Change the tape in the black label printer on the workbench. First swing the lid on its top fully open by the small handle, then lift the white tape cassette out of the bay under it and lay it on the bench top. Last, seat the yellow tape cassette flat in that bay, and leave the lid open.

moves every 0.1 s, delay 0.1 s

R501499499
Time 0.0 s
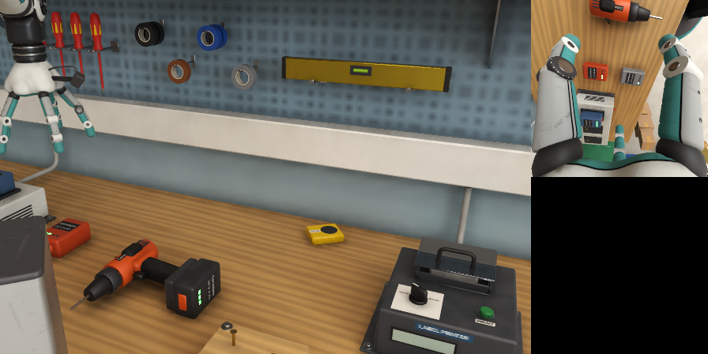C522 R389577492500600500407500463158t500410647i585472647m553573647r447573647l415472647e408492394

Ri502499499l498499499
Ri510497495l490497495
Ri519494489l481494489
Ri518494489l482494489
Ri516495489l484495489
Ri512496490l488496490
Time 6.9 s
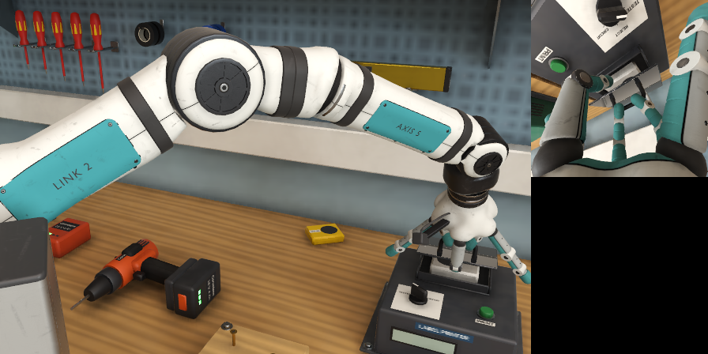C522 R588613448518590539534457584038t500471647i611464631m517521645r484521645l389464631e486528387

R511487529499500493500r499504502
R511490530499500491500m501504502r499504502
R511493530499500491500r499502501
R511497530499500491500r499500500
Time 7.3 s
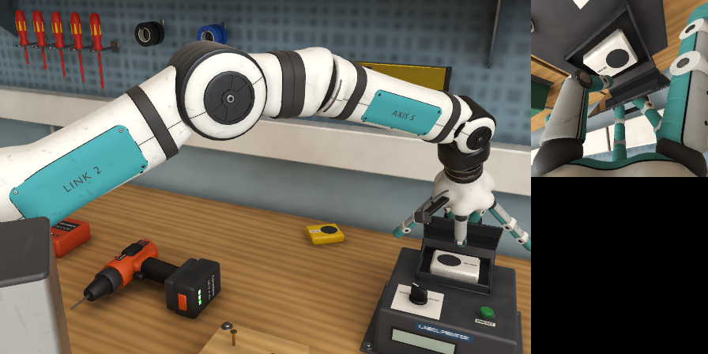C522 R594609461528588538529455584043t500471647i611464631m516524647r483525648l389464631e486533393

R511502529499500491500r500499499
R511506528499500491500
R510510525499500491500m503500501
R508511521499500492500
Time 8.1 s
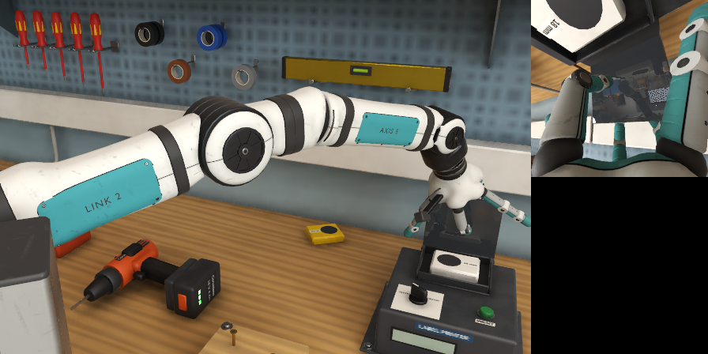C522 R602614479544582536519452586042t500471647i611464631m514525646r483524647l389464631e488550403

Rm507499501
Rm508501502
hold
Rm509502502
R497504501m509502503
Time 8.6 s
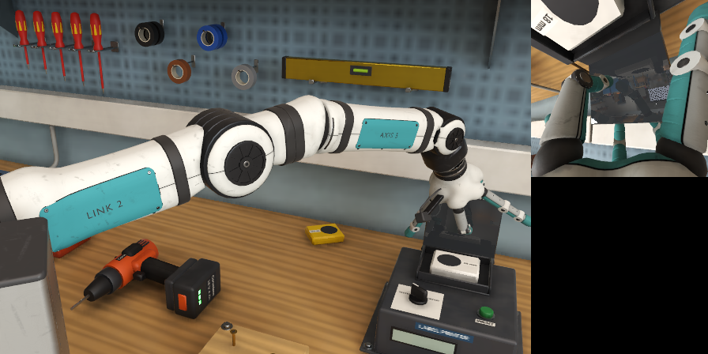C522 R603614480545582536519451585039t500471647i611464631m514521645r483523646l389464631e488555403

R496496501m510503503
R494485502t500498500m512505503r498502501
R492472504t500495500m514509502r496504500
R489465503499500500500t500491500m513514501r495507500
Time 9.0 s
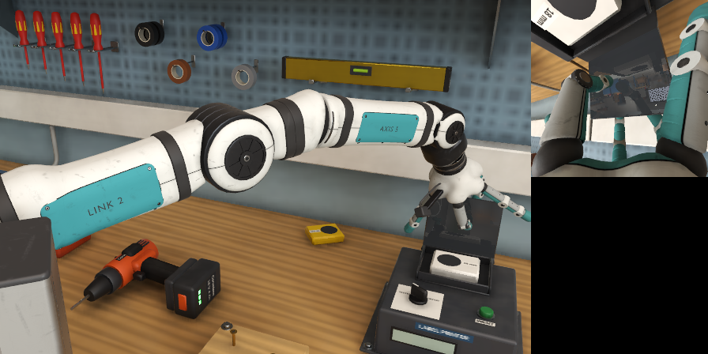C522 R602608481545582536519452586048t500469647i611464631m524525648r482525647l389464631e487551404

R487470493497501503500t500489500m504510500r494509500
R486479482495502506500t500489500m500508499r493510500
R485491472494502509500t500489500m499507499r493510500
R484502467492503511500t500491500m501506499r494508500
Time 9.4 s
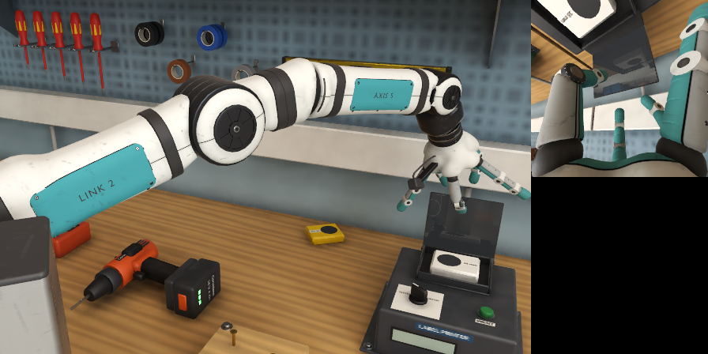C522 R596600474538588529525460588072t500456647i611464631m528536647r475535647l389464631e485541402

R485511467491503511500
R486517470492503511500
R490525477493503510500
R493530485493503508500
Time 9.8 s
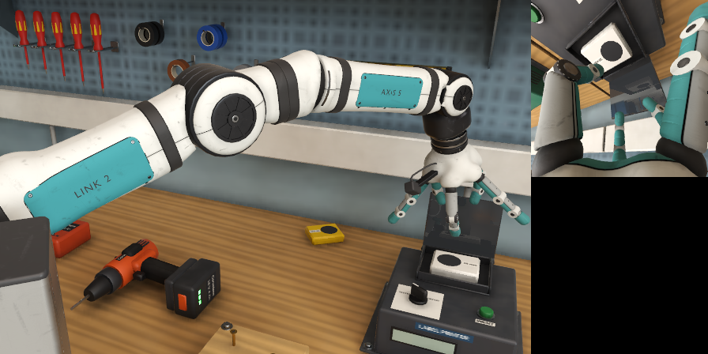C522 R590607461525595517534475590083t500451647i611464631m529540647r471540647l389464631e486541399

R496526492495503506500
R498518496497502503500
R499509498
hold
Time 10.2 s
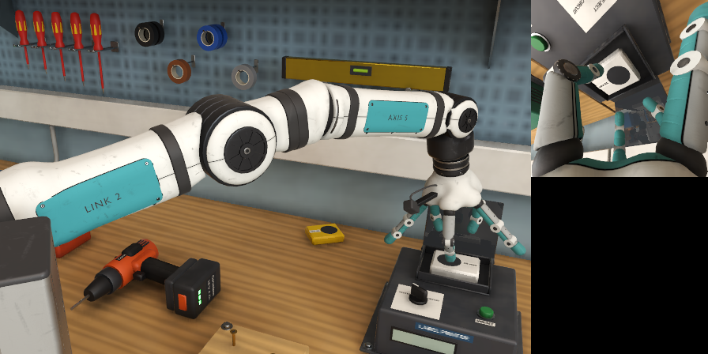C522 R590616459520597511538482591083t500451647i611464631m529540647r471540647l389464631e489550401

hold
hold
R498499499500500501500
R499503499
R499511500499500501500
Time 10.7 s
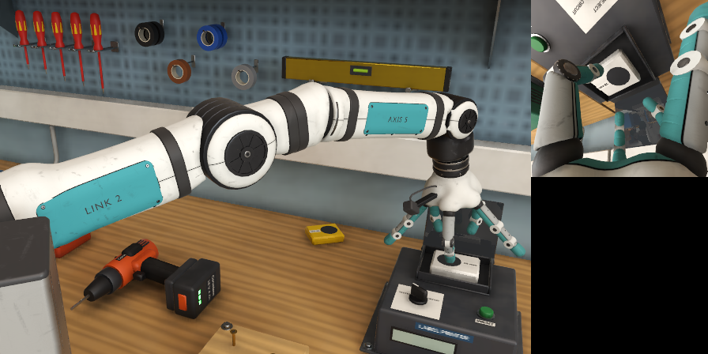C522 R589617459519598511539482591083t500451647i611464631m529540647r471540647l389464631e489552401

R499517500
R499519500499500501500
R499516499
R498514499500500501500
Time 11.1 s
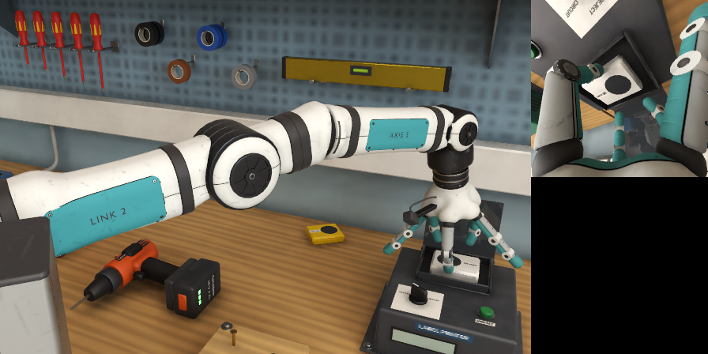C522 R590624459517598509539485591083t500450647i611464631m529540647r471540647l389464631e491562402

R498508499e503524502
hold
Rt500502500m499499501r501499500
Rt500505500m498497501r503496500
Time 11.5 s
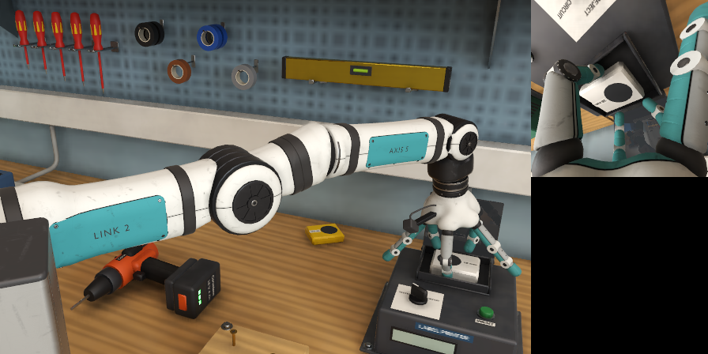C522 R590626460517598510539484591082t500451647i611464631m529540646r471540647l389464631e491567402

hold
Rt500505500m498497501r503496500
R498502499t500499500m501502501r501499500
Rt500512497i500500499m494492498r506492498l500500499
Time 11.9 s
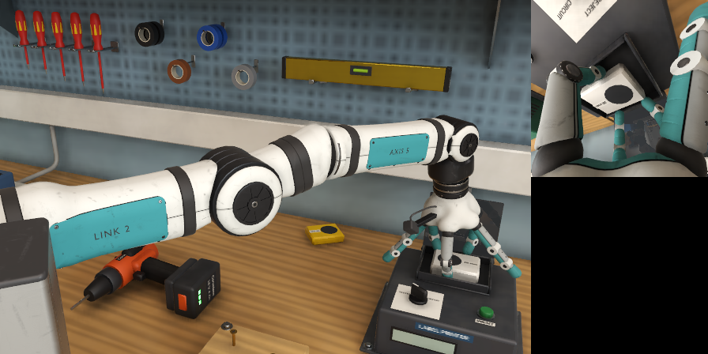C522 R590627459516598510539484591076t500454647i611464631m528538646r473537647l389464631e491567402

Rt500524491i497501502m488483494r512483493l503501502
Rt500533486i494502505m482476490r517476489l506502505
Ri494502505m484476490r515477490l506502505
Rt500532487i496501503m484475490l504501503
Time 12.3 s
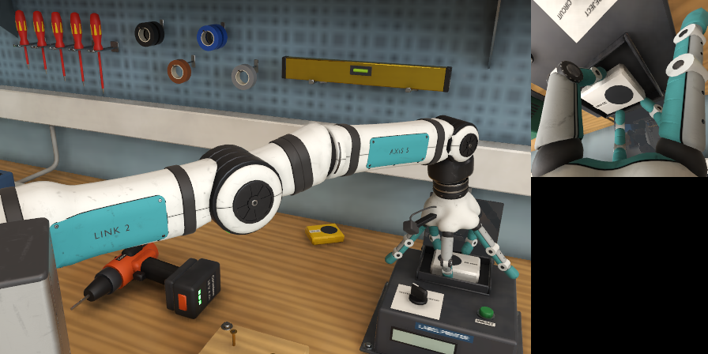C522 R590627459517598510539484591071t500457646i604466636m525537646r477535645l396466636e491567402

Ri498501502m485475490r512478492l502501502
Ri499500501m486475490l501500501
hold
R497501499t500531487i499500500r511478492l501500500
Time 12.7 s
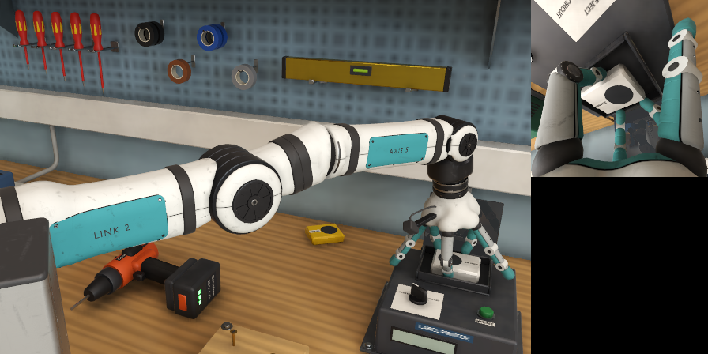C522 R590627459517598510539484591070t500456646i601467640m525537646r477535645l399467640e491567402

R497495499m487476491
R497488499500500500500e500490501
R498484498m488475490r510479492e498484499
R497484498t500530488m489475491r509479492e498486499
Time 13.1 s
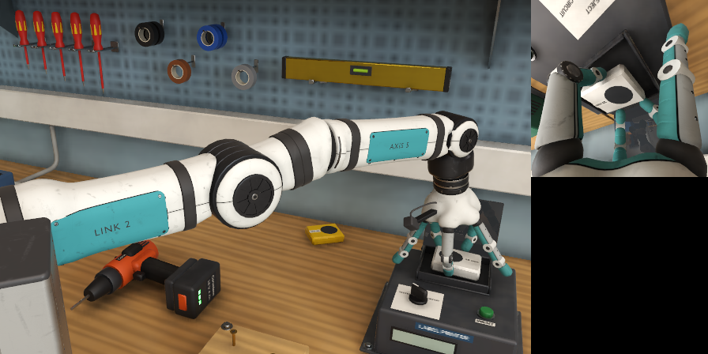C522 R590624460517598510539484591070t500457646i595469643m524537646r478534646l405469643e491565402

R497491498e498493499
Rt500529488m490475491r508479492
hold
Rt500529489m491475491r507479493
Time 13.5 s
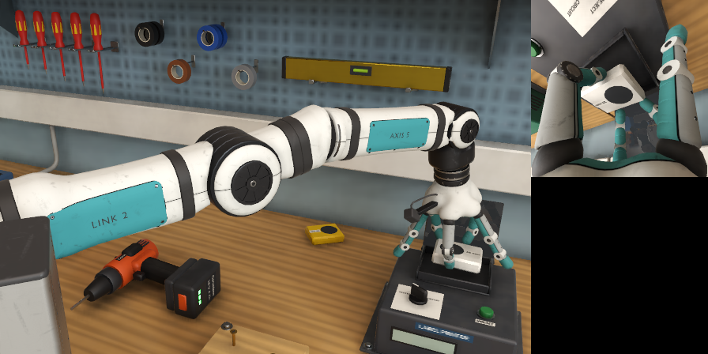C522 R590621459517598510539484591070t500456646i595469643m525537646r478534646l405469643e491560402

Rm492474491
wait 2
R498498498
Rt500528489m492475491r505480493
hold
Rm493475492r504480494
hold
R497493498
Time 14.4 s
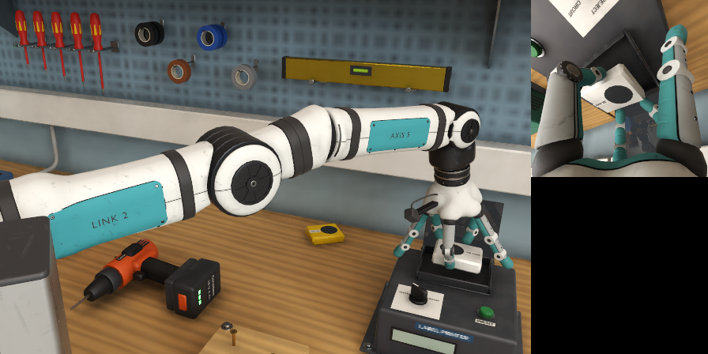C522 R590621459517598510539484591070t500456646i595469643m525536646r478534646l405469643e491560402

R494483497
R493469496
R493458497m494475492r502480494
R490465499
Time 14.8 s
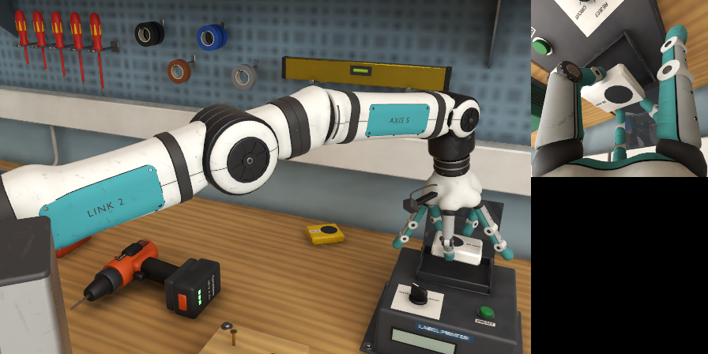C522 R588612458517598510539484591070t500456646i595469643m525536646r478534646l405469643e489549401

R483484500
R479498500m495475492
R478501500
R477503501m496474492r501481495
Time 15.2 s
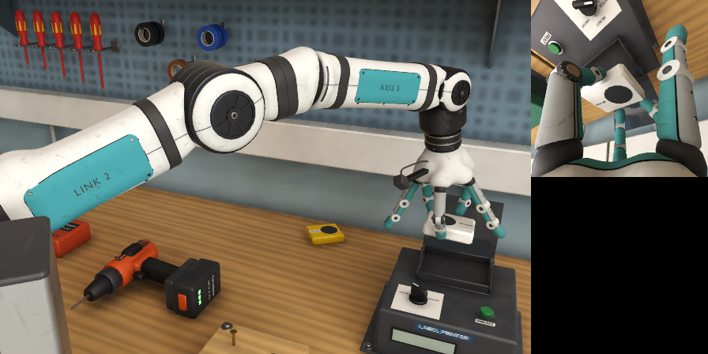C522 R581606458517598510539484591070t500456646i595469643m525536646r478534646l405469643e483533399

R468509502
R458515502
R454517502r500481495
R453518502
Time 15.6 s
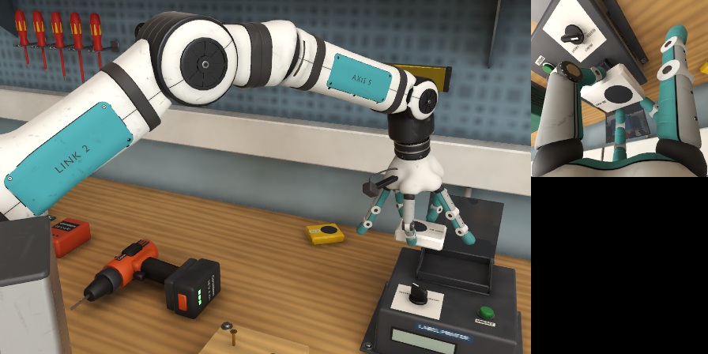C522 R566611459518598510539484591070t500456646i595469643m526536646r478534646l405469643e473519398

R453519503
R453519503t500528490m496474492r498481495
R453519503
R453519502
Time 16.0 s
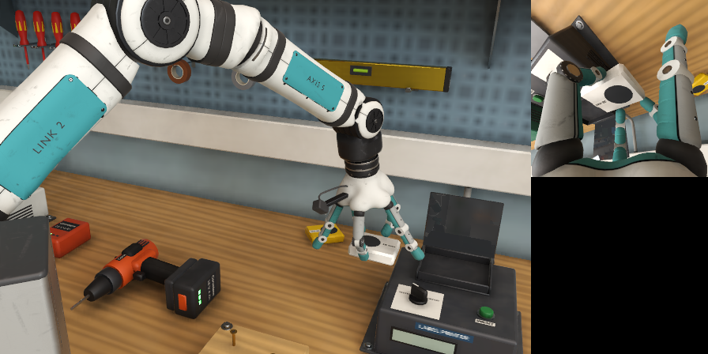C522 R545620461518598510539484591070t500456646i595469643m526536646r478534646l405469643e463510398

R454520502m497475492r498482495
R456522502
R465531502t500527490m498475493r497482496
R476540501
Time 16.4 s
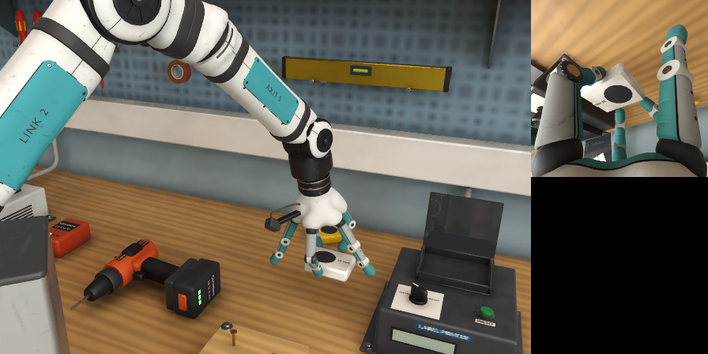C522 R526630462518598510539484591070t500455646i595469643m525536646r477533646l405469643e457507400

R488543500m499475493r496483496
R496540500
R499530499
R500519499
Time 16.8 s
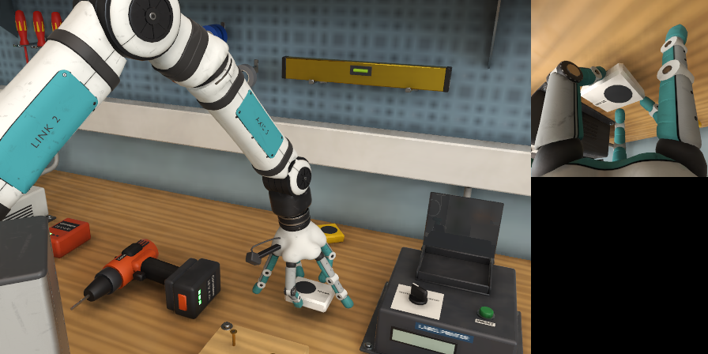C522 R521649463517598509539485591070t500455646i595469643m526535646r477533646l405469643e462515406

R500508499t500526491m499476493r495484496
R499502498
hold
Rt500527490m498475492r495483496
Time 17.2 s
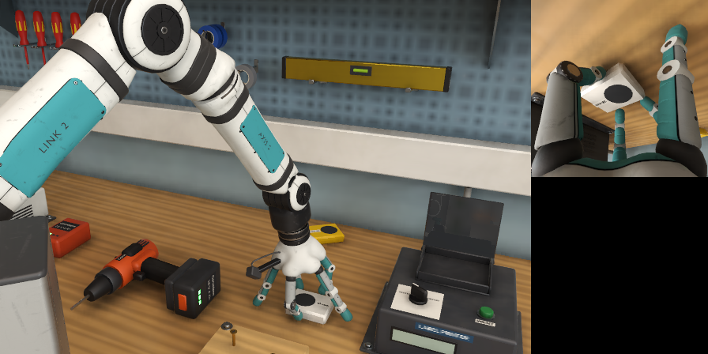C522 R522652463518598510539484591070t500455646i595469643m527535646r477533646l405469643e463516407

R499499499
hold
hold
hold
R499499499r494483497
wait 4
Rt500514496i501500500m496489497r499492499l498499499
Rt500501500m500499500r501500500l499500500
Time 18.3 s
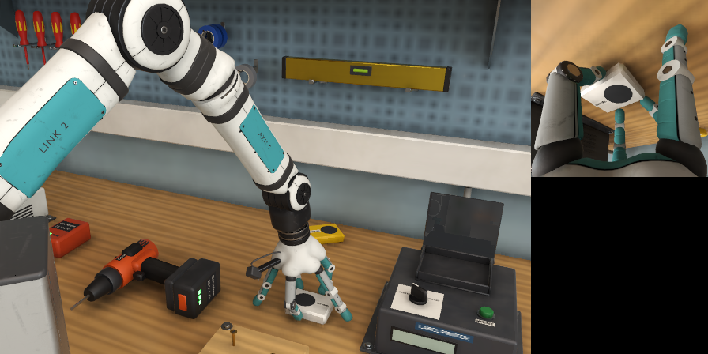C522 R521652463517598510539484591070t500455646i595469643m526535646r477533646l405469643e462516407

Rt500499500m501500500r500501500
Rm501500500r499501500
Rt500499500i499500500m501500500r498501500
Ri499500501m501500500r497502501l498499499
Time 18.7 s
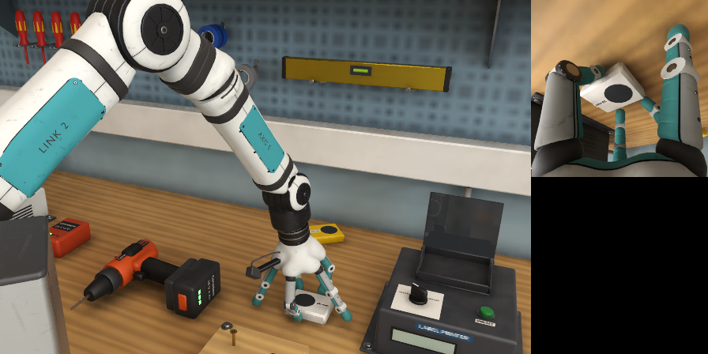C522 R521652463517598510539484591073t500453647i596469643m527537647r477534646l406469644e462516407

Rt500496500i501499499m503503500r494506501l495498496
Rt500495500i506498496m504505500r492509501l490497493
Ri515495489r494507500l487496491
Rt500499500i512496491m501502500r498503500
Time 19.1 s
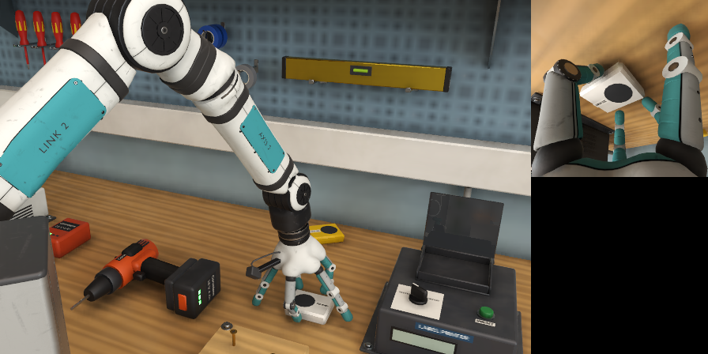C522 R521652463517598510539484591085t500449647i598468641m530540647r471540647l400467640e463516407

R499493499t500501500i509497493l492497493
R499483499i504499496l494498494
R501475507502499500500l493498494
R505473521505499499500i504499496l494498495
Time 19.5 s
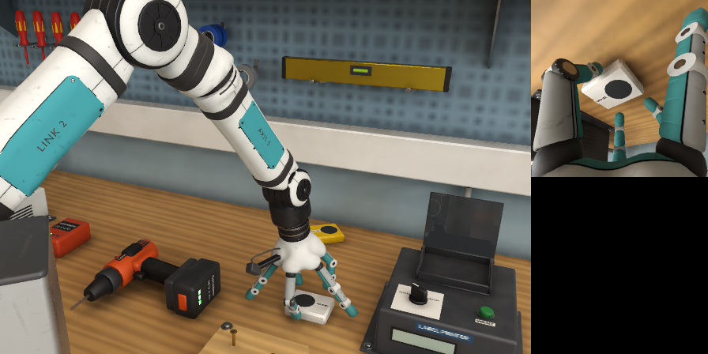C522 R521648463517598510539484591087t500449647i608465634m530541647r470542647l393465634e461513405

R508478534507499499500i505498495
R509488544508499499500
R510494548509499498500
R511495549510499498500
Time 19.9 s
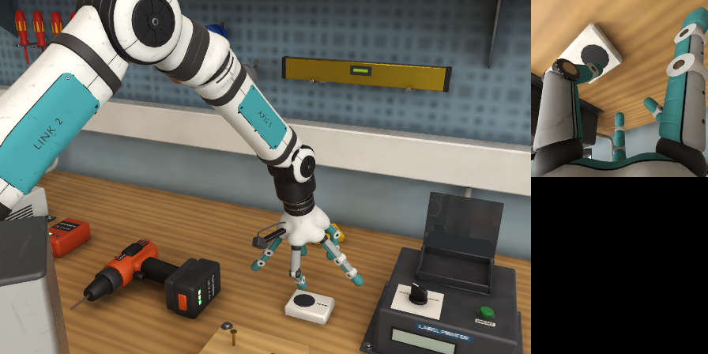C522 R525640480519596521537474589087t500449647i608465633m530541647r470542647l388463630e461517409

R511495549510499498500i502499498
R511495548510499498500
R511495548510499497500
R511495548510499497500
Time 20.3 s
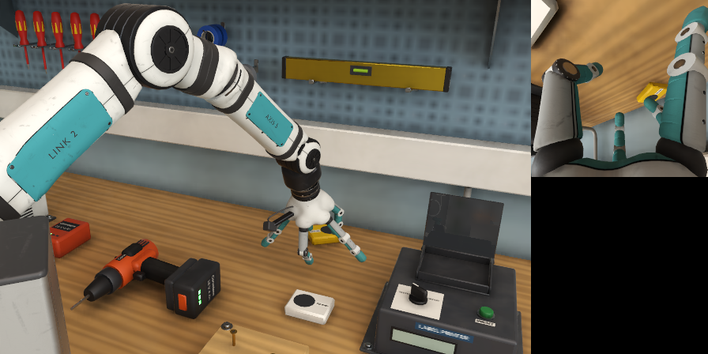C522 R531638503521592534535460585087t500449647i608464633m530541647r470542647l387463629e463526416

R511496549510499498500i504499496
R511496549511499498500
R511495547510499498500
R510495545510499498500
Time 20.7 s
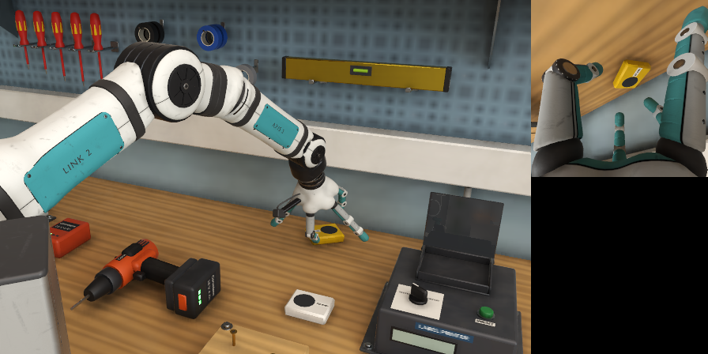C522 R536637525523585547532448579087t500449647i608465633m530541647r470542647l387463629e465541423

R508496538509499498500
R506497527506500498500
R504497515504500499500
hold
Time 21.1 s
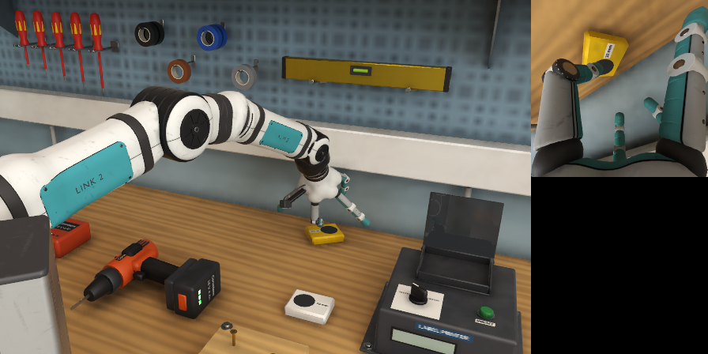C522 R539635540524580555531440574087t500449647i608465633m530541647r470542647l387463629e466553427

hold
hold
R499499499
R500503501501500499500
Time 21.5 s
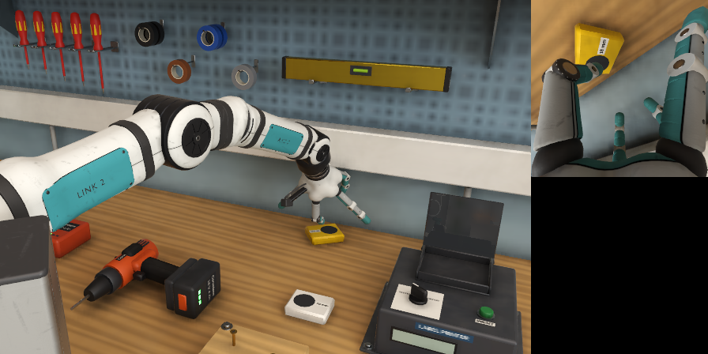C522 R539635541524579557531439573087t500449647i608465633m530541647r470542647l387463629e466555427

R502510503503500499500
R503514503503500499500
R502514501502500499500
R500512500
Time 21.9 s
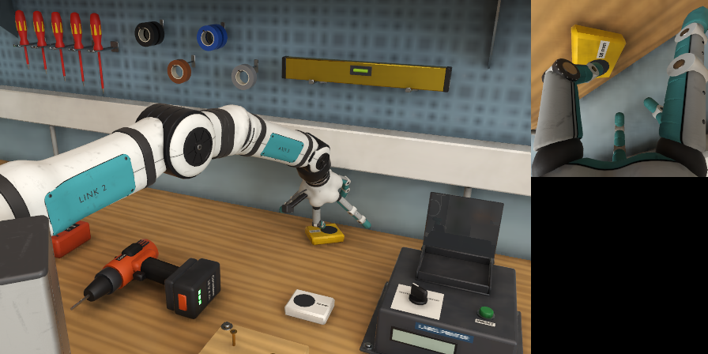C522 R540640543525577559530436571087t500449647i608465633m530541647r470542647l387463629e467561428

R500510499
R497509497499500500500
R494508494496500502500t500495501
R491506491493500503500t500492502
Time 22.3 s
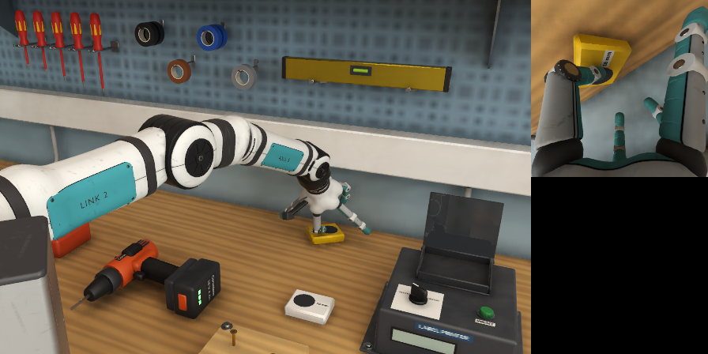C522 R540643543525577559529436571082t500456645i608465633m530541647r470542647l387463629e467563428

R490505489492500503500t500488502
R489505488492500504500t500486502
R488506487491501504500t500484502
R488506487491500504500t500483502
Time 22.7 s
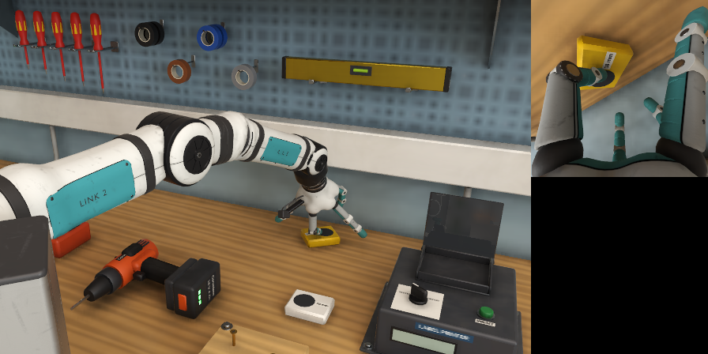C522 R537644539521584550532445577081t500457645i608465633m530541647r470542647l387463629e466562429

R488507487491500504500t500482502
R488508486491500504500t500482502
R488508487491500504500t500482503
R490509488492500504500t500482503
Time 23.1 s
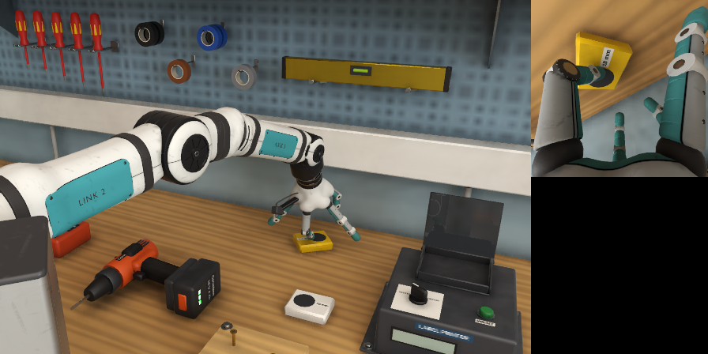C522 R532645534516592537535460584084t500453645i608465633m530541647r470542647l387463629e465562430

R491509490493500503500t500483502
R493504492495500502500t500483502
R496493496
R497483496499497500500t500486501
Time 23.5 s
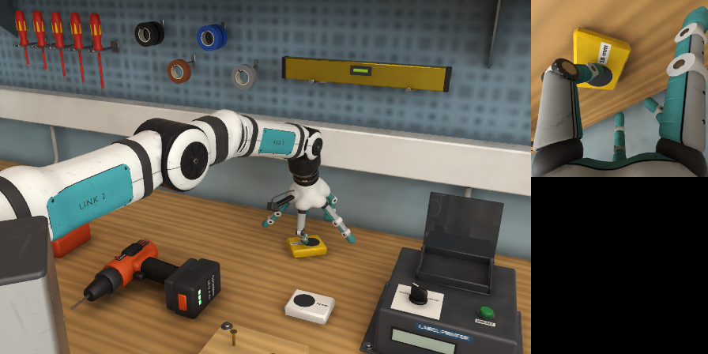C522 R529645530512595528537469588090t500444647i608465633m530541647r470542647l387463629e465564430

R495475493497490498500t500498500
R493479489495483497500t500511499
R491494486492477497500t500513499
R491506485491474497500t500511499
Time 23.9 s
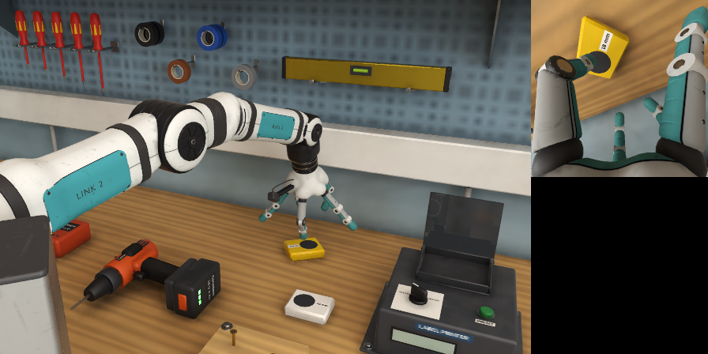C522 R527638527510596524518474595092t500441648i608465633m530541647r470542647l387463629e464556429

R491509486491475496500
R492506487492479497500
R493504490494485498500
R496502493497492499500
